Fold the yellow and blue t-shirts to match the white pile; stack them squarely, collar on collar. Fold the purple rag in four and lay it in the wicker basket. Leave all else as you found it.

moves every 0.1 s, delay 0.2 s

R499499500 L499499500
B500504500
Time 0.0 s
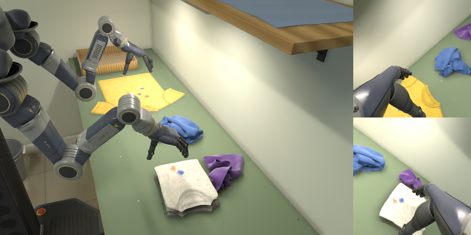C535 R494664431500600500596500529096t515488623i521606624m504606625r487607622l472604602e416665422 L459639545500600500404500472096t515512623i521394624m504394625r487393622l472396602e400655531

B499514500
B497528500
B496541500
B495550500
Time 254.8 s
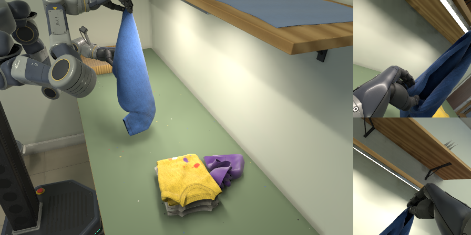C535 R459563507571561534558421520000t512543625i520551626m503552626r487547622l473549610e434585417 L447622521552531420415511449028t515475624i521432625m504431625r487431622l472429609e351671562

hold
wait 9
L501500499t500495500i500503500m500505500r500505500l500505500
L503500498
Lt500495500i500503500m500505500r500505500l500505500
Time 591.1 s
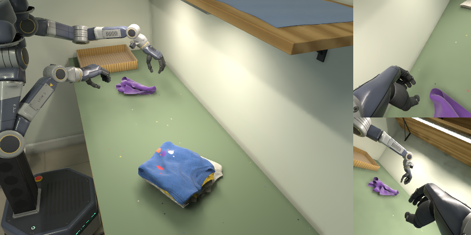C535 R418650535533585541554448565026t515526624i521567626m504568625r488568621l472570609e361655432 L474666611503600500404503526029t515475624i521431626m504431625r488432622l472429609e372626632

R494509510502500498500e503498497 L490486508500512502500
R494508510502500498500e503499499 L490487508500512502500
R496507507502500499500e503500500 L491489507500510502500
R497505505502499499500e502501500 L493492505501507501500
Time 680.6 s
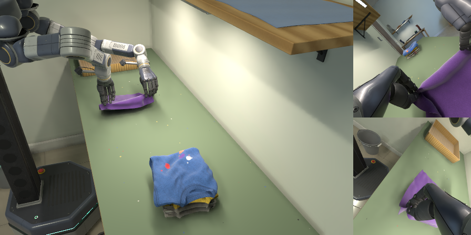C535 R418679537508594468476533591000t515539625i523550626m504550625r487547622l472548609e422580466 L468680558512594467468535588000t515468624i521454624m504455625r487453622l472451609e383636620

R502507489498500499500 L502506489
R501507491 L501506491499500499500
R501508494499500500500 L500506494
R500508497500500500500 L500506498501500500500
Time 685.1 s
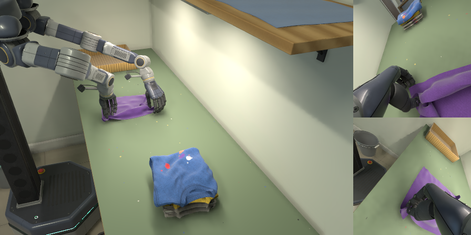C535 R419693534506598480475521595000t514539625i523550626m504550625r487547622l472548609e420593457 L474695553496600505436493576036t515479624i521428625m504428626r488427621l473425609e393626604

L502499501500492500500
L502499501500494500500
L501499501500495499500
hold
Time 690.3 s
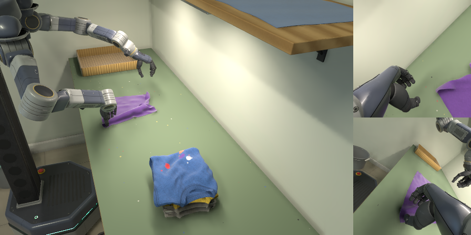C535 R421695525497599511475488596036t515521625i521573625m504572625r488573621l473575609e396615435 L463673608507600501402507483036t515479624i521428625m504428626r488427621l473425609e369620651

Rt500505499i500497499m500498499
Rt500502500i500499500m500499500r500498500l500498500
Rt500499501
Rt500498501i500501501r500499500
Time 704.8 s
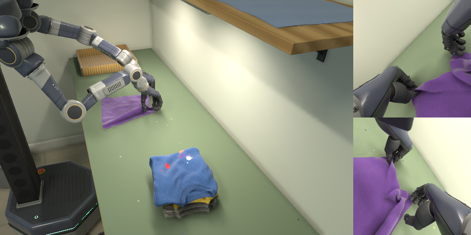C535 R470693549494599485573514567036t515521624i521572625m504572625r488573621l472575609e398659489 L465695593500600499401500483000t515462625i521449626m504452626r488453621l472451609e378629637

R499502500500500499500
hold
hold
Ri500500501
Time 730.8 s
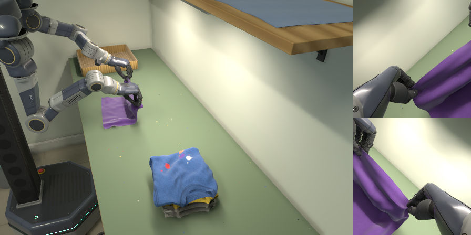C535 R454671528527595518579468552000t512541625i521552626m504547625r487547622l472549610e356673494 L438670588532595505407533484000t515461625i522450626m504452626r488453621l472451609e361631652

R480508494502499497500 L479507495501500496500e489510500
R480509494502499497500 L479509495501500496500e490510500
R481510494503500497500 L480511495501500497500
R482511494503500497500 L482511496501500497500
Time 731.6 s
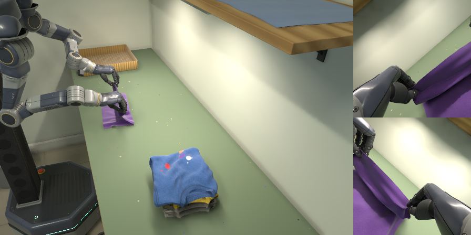C535 R438680524536590525574456551000t512541625i521552626m504547625r487547622l472549610e328668500 L422679584543590507411544485000t515461625i522450626m504452626r488453621l472451609e352640651

R488513497 L488513497500500498500
R491510497501500499500 L491510498500500498500
R495506498 L495506499
L498503499
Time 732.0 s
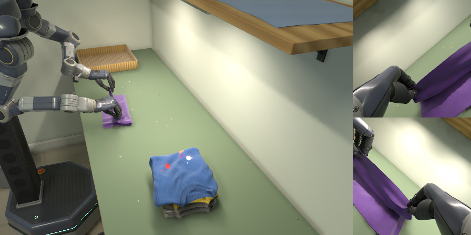C535 R433685523539588526573453550000t512541625i521552626m504547625r487547622l472549610e320664502 L417684583546588508413547485000t515461625i522450626m504452626r488453621l472451609e349642650

Le503497500
hold
L499499500
hold
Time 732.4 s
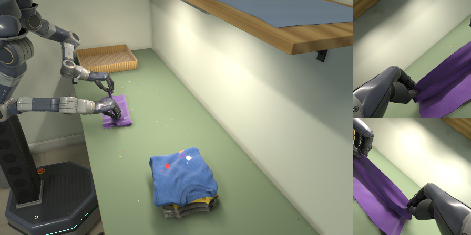C535 R432686523539588527573453550000t512541625i521552626m504547625r487547622l472549610e320663502 L416685583546588508413547485000t515461625i522450626m504452626r488453621l472451609e350642650

hold
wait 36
R501496500 L501496500
R504493501 L504492501
R507490502 L507489502
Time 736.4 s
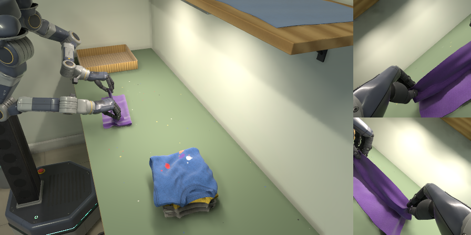C535 R433685523539588527573453550000t512541625i521552626m504547625r487547622l472549610e320663502 L416685583546588508413547485000t515461625i522450626m504452626r488453621l472451609e350642650

R509488503 L509487502
R511487503 L511487502
R511489503 L512489503
R512491503 L513491504
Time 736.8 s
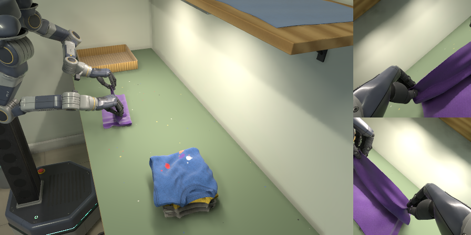C535 R437681525539588527573453550000t512541625i521552626m504547625r487547622l472549610e326666501 L421680584546589508413546485000t515461625i522450626m504452626r488453621l472451609e351640651

R514493504 L514492504
R516493504 L516493504
R517494504 L517494504e508493501
R514496504 L515495504
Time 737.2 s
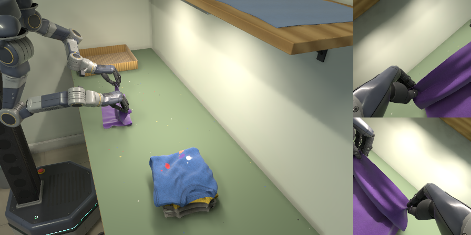C535 R444677526538588527573453550000t512541625i521552626m504547625r487547622l472549610e334669499 L428676586546589508413546485000t515461625i522450626m504452626r488453621l472451609e353638651

R509498502 L510497503
R501503500500500499500 L501503501500500499500
R494508498501500498500 L494508498
R489512497 L489512497501500498500
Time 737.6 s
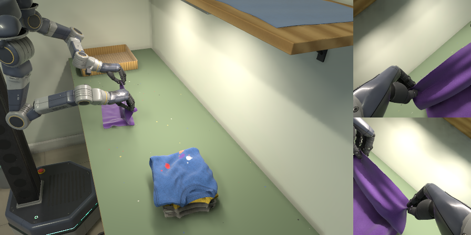C535 R448677527539588526573453550000t512541625i521552626m504547625r487547622l472549610e338670498 L432676587546588508413547485000t515461625i522450626m504452626r488453621l472451609e354637652

R487514496 L487515497
R487514496500500499500 L488515497500500499500
R488512497 L488513497500500499500e496505499
R489510497501500499500 L487511497500500499500e497504499
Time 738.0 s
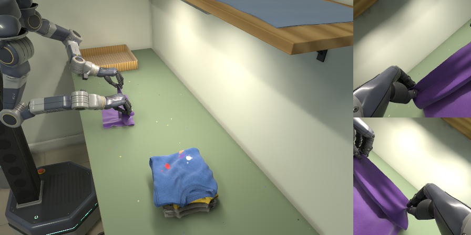C535 R443683526540587527572451550000t512541625i521552626m504547625r487547622l472549610e331668499 L427682586548587508414549485000t515461625i522450626m504452626r488453621l472451609e351640651

R489509497 L487510497500500499500e496504499
R490508497 L489507497
R492505498 L492505498
L495503499
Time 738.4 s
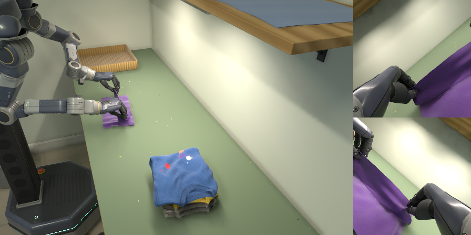C535 R439687525541587528571450549000t512541625i521552626m504547625r487547622l472549610e325666501 L422686585549587508415550485000t515461625i522450626m504452626r488453621l472451609e350642650

hold
hold
hold
hold
hold
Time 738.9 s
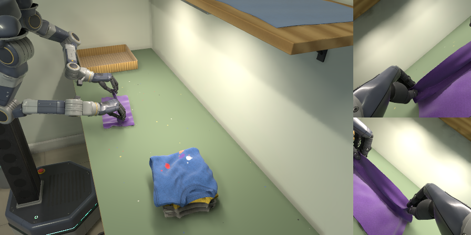C535 R438688525541587528571450549000t512541625i521552626m504547625r487547622l472549610e324666501 L421687584549587508414550485000t515461625i522450626m504452626r488453621l472451609e349642650

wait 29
R498500499
R497501499499500501500 L497501499
R496502499498500502500 L494503498500500502500
R494503498497500504500 L491505498499500503500
R492505497496500506500 L490506498499500504500
R492505498495500507500 L490506498500500505500
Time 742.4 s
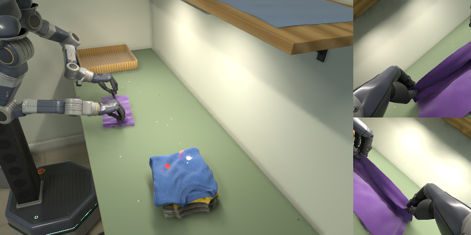C535 R436689525539588526573453550000t512541625i521552626m504547625r487547622l472549610e323665501 L420688584547588508414548485000t515461625i522450626m504452626r488453621l472451609e349643650

R493503498495500508500 L490505498500500505500
R493503498494500509500 L491504498499500506500
R494503498494500509500 L492503498499500507500
R496502499495500507500 L494502499499500505500
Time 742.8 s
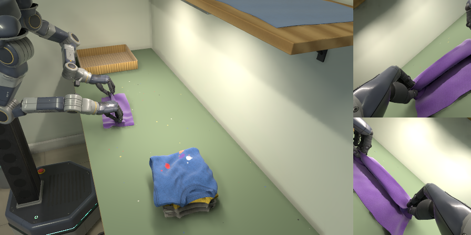C535 R433691524528594520577466553000t512541625i521552626m504547625r487547622l472549610e325666500 L415691583541591507410541485000t515461625i522450626m504452626r488453621l472451609e348643650

R497501499496500505500 L496502499499500503500
L497501499500500502500
hold
hold
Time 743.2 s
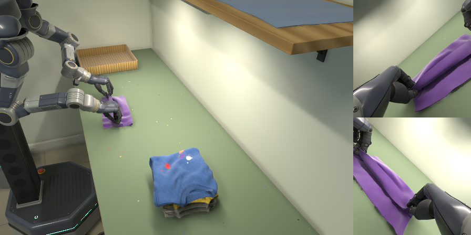C535 R431692523519597513580477555000t512541625i521552626m504547625r487547622l472549610e328667500 L413692582534594505408535484000t515461625i522450626m504452626r488453621l472451609e348643650

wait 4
Rt504516494i499490496m500498498r500503500l499502500
Rt504499498i501507501m500512501r499511501l498511501
Rt503480500i500521500m499526501r499527501l498523501
Rt503475501i500527500m500529501r499529500l501530499
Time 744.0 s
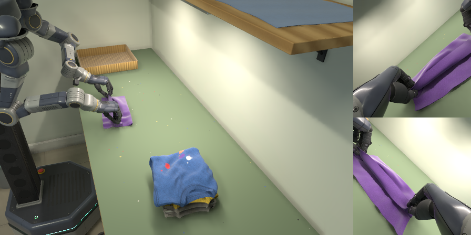C535 R431692523519597513580477555000t512540625i521552626m503549625r487550622l471552610e328667500 L413692582534594506407534484000t515461625i522450626m504452626r488453621l472451609e348643650

Rt501476500m501519499r501520499l502520499
Rt500486499i500512498m501510499r501510499l502510499
Rt500495499i500504499l501504499
Rt500499500
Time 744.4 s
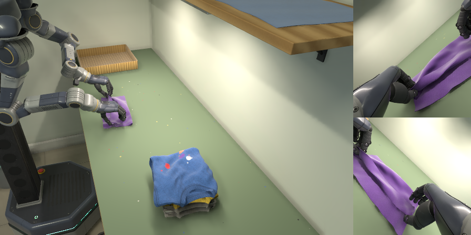C535 R431692523519597513580477555047t515515625i521578626m504577625r487578622l472580610e328667500 L413692582534594506407534484000t515461625i522450626m504452626r488453621l472451609e348643650

hold
hold
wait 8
R499498500499499502500
R500496501497499504500
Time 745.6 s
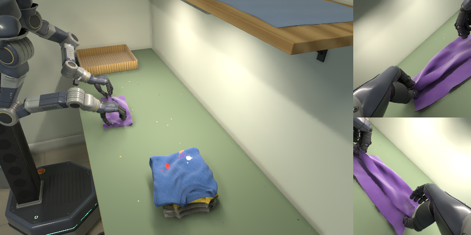C535 R431692523519597513580477555050t515514624i521579625m504579625r487580622l472582609e328667500 L413692582534594506407534484000t515461625i522450626m504452626r488453621l472451609e348643650

R502495502495499506500 L500500500
R504496503494498508500
R507497504494498508500
R510498504494498508500
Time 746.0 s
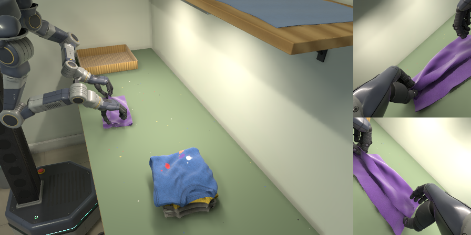C535 R432691524509599507580488558050t515514624i521579625m504579625r487580622l472582609e336670497 L413693582534594506407534484000t515461625i522450626m504452626r488453621l472451609e348643650

R509498504495499508500
R505498502497499505500
R501499501
hold
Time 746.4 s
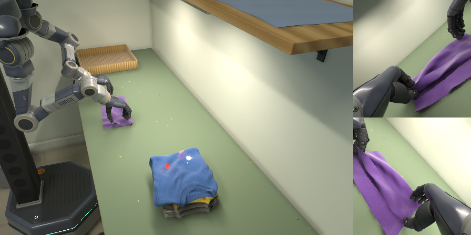C535 R435690525499600499580502560050t515514624i521579625m504579625r487580622l472582609e349672495 L413693582534594506407534484000t515461625i522450626m504452626r488453621l472451609e348643650

R499499500
hold
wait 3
L499499500
hold
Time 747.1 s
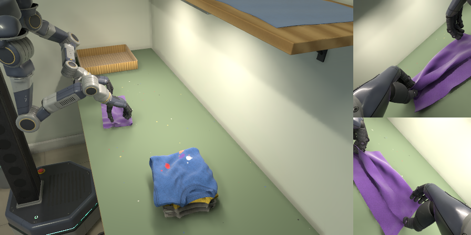C535 R435690525499600499579501561050t515514624i521579625m504579625r487580622l472582609e349672495 L413692582534594506407534484000t515461625i522450626m504452626r488453621l472451609e348643650

hold
hold
hold
hold
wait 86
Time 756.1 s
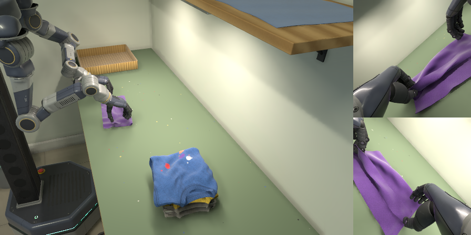C535 R435690525499600499579501561050t515514624i521579625m504579625r487580622l472582609e349672495 L413692582534594506407534484000t514460625i522450626m504452626r488453621l472451609e348643650

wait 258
R499498500500496499500t500499500i500501500m500501500r500501500l500501500
R499496501501492499500t500490500i500510500m500510500r500510500l501506501
R499495501501488499500t500485500i500515500m500515500r500515500l500511499
R499495501501484499500
R499495502501483499500l500506498
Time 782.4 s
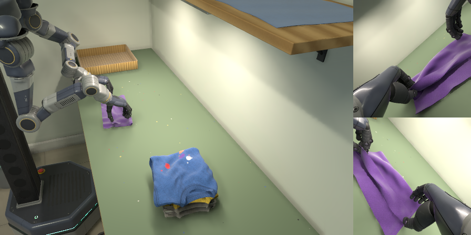C535 R435689526500600500574500567061t515509625i521585625m504585625r487586622l472587610e351672495 L413692582534594506407534484000t514460625i522450626m504452626r488453621l472451609e348643650

R498496503502483499500
R498497503502482498500
R498498503501482498500
R498499503500483498500
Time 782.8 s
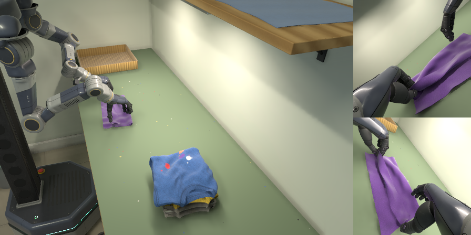C535 R435687527501600502554497584080t515499624i521594625m504594625r487595622l473595607e357673494 L413692582534594506407534484000t514460625i522450626m504452626r488453621l472451609e348643650

R498500504499483497500
R498500505499483497500
R498501505499483497500
R497501505499483497500
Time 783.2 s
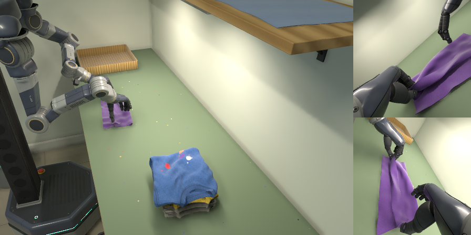C535 R434687529505600503529496596080t515499624i521594625m504594625r487595622l473595607e362672493 L413692582534594506407534484000t514460625i522450626m504452626r488453621l472451609e348643650

R497502505499483497500
R498502505499482497500
R498503505499482497500
R497504506499483497500
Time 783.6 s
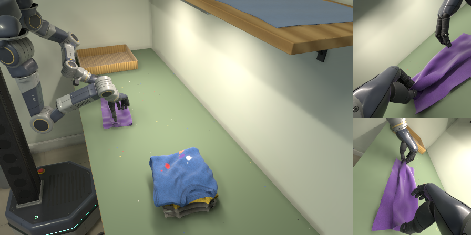C535 R434688531509600503502497600080t515499624i521594625m504594625r487595622l473595607e367672493 L413692582534594506407534484000t514460625i522450626m504452626r488453621l472451609e348643650

R497504506499484497500
R497504505499487497500
R498503503499490498500
R499501501
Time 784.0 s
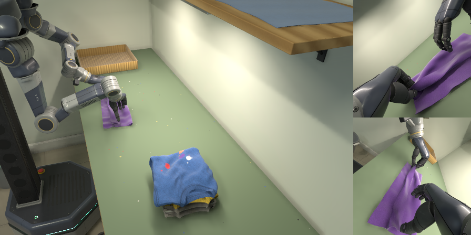C535 R433690534513599504476499597080t515499624i521594625m504594625r487595622l473595607e370671492 L413692582534594506407534484000t514460625i522450626m504452626r488453621l472451609e348643650

R499500500500499500500
hold
hold
hold
Re502499493
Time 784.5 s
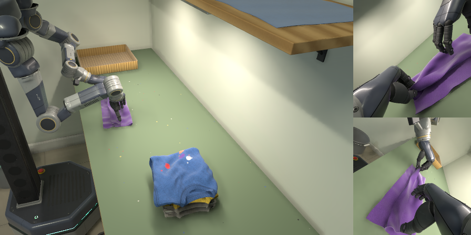C535 R433691535513599504470500595080t515499624i521594625m504594625r487595622l473595607e371671492 L413692582534594506407534484000t514460625i522450626m504452626r488453621l472451609e348643650

Re504498487
Re504498484
Re505497483
Re505496482
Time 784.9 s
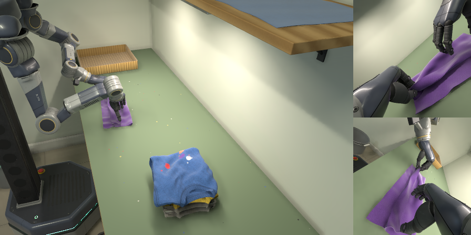C535 R433691535513599504470500595080t515499624i521594625m504594625r487595622l473595607e372670487 L413692582534594506407534484000t514460625i522450626m504452626r488453621l472451609e348643650

Re506495481
Re507494479
Re508492477
Re509490476
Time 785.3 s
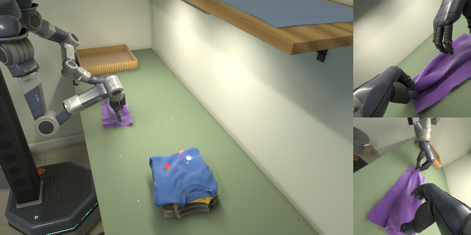C535 R433691535514599504470500595080t515499624i521594625m504594625r487595622l473595607e374668479 L413692582534594506407534484000t514460625i522450626m504452626r488453621l472451609e348643650

Re510488475
Re511486473
Re513483472
Re515480472
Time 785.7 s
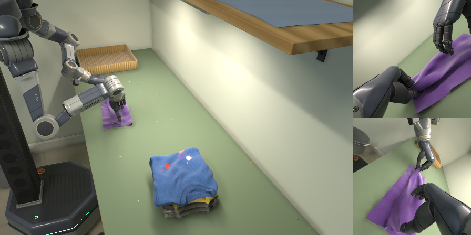C535 R433691535513599504470500595080t515499624i521594625m504594625r487595622l473595607e378663467 L413692582534594506407534484000t514460625i522450626m504452626r488453621l472451609e348643650

Re516477472
Re517474473
R499499501e518471475
Re519469478
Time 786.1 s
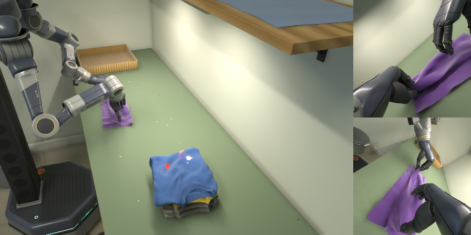C535 R433691535513599504470500595080t515499624i521594625m504594625r487595622l473595607e385653455 L413692582534594506407534484000t514460625i522450626m504452626r488453621l472451609e348643650

Re520467481
Re520466483
Re518468488
hold
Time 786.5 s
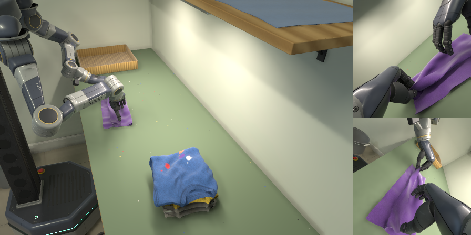C535 R433691535514599504470500595080t515499624i521594625m504594625r487595622l473595607e394638446 L413692582534594506407534484000t514460625i522450626m504452626r488453621l472451609e348643650

R499500500
Re501498499
hold
hold
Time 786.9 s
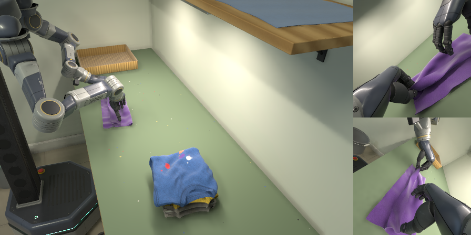C535 R433691535513599504470500595080t515499624i521594625m504594625r487595622l473595607e396633444 L413692582534594506407534484000t514460625i522450626m504452626r488453621l472451609e348643650

R499500500
R499502500
R499505500
R499506500
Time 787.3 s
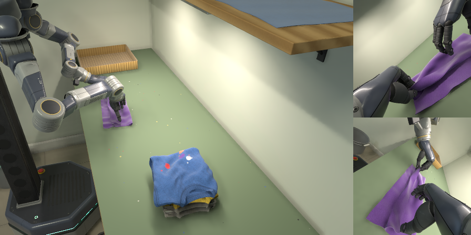C535 R433691535514599504470500595080t515499624i521594625m504594625r487595622l473595607e396633444 L413692582534594506407534484000t514460625i522450626m504452626r488453621l472451609e348643650

R499506500
R499506500
R499504500
R499503500
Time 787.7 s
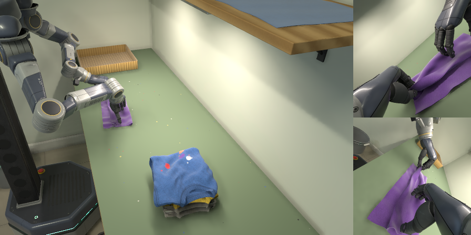C535 R433694535513599504470500595080t515499624i521594625m504594625r487595622l473595607e396634444 L413692582534594506407534484000t514460625i522450626m504452626r488453621l472451609e348643650

hold
hold
hold
hold
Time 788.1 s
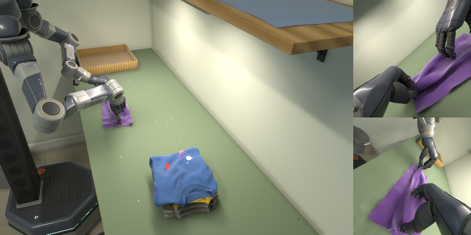C535 R433695535514599504470500595080t515499624i521594625m504594625r487595622l473595607e396635445 L413692582534594506407534484000t514460625i522450626m504452626r488453621l472451609e348643650

R498499499
R496499499
R493500498
R491500498
R490499498
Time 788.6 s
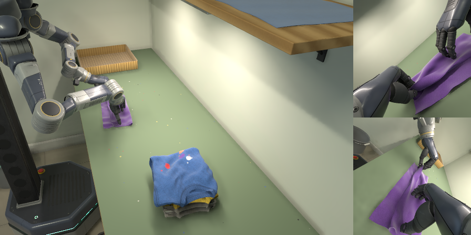C535 R432695534514599504470500595080t515499624i521594625m504594625r487595622l473595607e395635444 L413692582534594506407534484000t514460625i522450626m504452626r488453621l472451609e348643650

R491499497
R491500497
R491500497
R493500498
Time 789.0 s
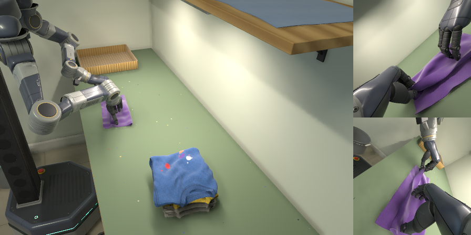C535 R428695533514599504470500595080t515499624i521594625m504594625r487595622l473595607e392635442 L413692582534594506407534484000t514460625i522450626m504452626r488453621l472451609e348643650

R495500499
hold
R498499500
hold
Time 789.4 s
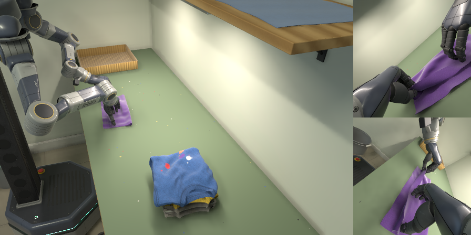C535 R426695532514599504470500595080t515499624i521594625m504594625r487595622l473595607e391635441 L413692582534594506407534484000t514460625i522450626m504452626r488453621l472451609e348643650

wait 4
R499500500
hold
R497500499 L498500500500500501500t502487495i498506498m500502498r500497501l499496500
R495500498 L497500499499500502500t501498498i499496500m499493499r500492500l499493500
R494499498 L497499499499500503500t501506500i499487501m500489499r500490500l500487500
R493499498 L496499499499500504500t501508500i500492499m500488500l500490500
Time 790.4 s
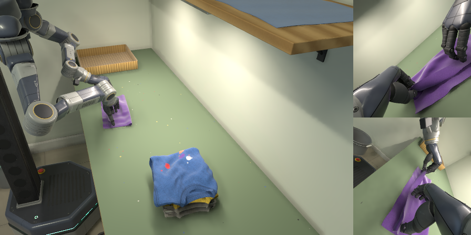C535 R425695532514599504470500595080t515499624i521594625m504594625r487595622l473595607e390635440 L412693582532595505407533484000t514460624i521449626m504450626r488450622l472448609e348643650

R492500498 L495499499499500504500i500490498r500492500l500493500
R492500498 L495499499500500504500i500496499l500496500
R493499498 L495499498500500504500t500501500i500498500m500499500
R494499498 L494500498499500503500l501499500
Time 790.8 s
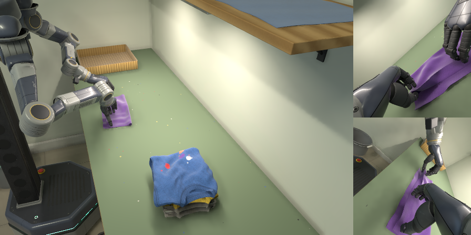C535 R422695531514599504470500595080t515499624i521594625m504594625r487595622l473595607e388634439 L411692582526596505405527484015t515468624i521438625m504438626r488439621l472437609e348643650

R494500498 L493500498499500503500
R493500499 L493499498500500503500
R493499499 L493499498500500503500
R494499498 L493500498499500502500
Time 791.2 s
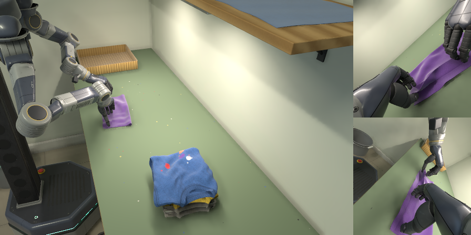C535 R419695530514599504470500595080t515499624i521594625m504594625r487595622l473595607e386634438 L408692581521598504404522484015t515468624i521438625m504438625r488438621l473436609e348643650

R494499498 L493500499499500502500
R494499499 L492500498500500503500
R495500499 L492500498500500503500
R495500498 L492500498499500503500
